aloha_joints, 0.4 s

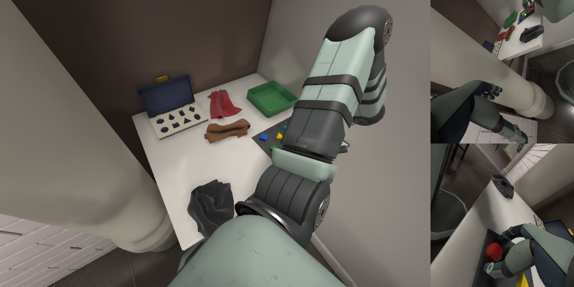R joints 154 46 -96 115 -66 -42 -118, 134 -474 24, 0 1 -100, 62 79 1, 49, tips 13 9 105, 20 71 106, 5 70 105, -9 34 55. L joints 102 106 121 137 83 -41 -100, 269 328 165, 1 0 -100, -58 82 -1, 81, tips 13 10 103, 18 -89 104, 3 -90 105, -11 -90 102. Torso joints 667. Base. Head -46 54. Camera 102 -52 551, 41 -42 -81, -72 -70 0
[1.788, 1.855, 2.114, 2.383, 1.446, -0.723, -1.738, 1.00, 0.013, 0.010, 0.103, 0.018, -0.089, 0.104, 0.003, -0.090, 0.105, -0.011, -0.090, 0.102, 2.689, 0.808, -1.677, 2.001, -1.160, -0.725, -2.055, 0.61, 0.013, 0.009, 0.105, 0.020, 0.071, 0.106, 0.005, 0.070, 0.105, -0.009, 0.034, 0.055, 0.667, 0.000, 0.000, 0.000, -0.798, 0.948]

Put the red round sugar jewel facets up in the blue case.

[1.788, 1.855, 2.114, 2.383, 1.446, -0.723, -1.738, 1.00, 0.013, 0.010, 0.103, 0.018, -0.089, 0.104, 0.003, -0.089, 0.105, -0.011, -0.090, 0.102, 2.686, 0.816, -1.673, 1.999, -1.156, -0.719, -2.060, 0.62, 0.013, 0.009, 0.105, 0.020, 0.071, 0.106, 0.005, 0.070, 0.105, -0.009, 0.034, 0.055, 0.667, 0.000, 0.000, 0.000, -0.798, 0.948]
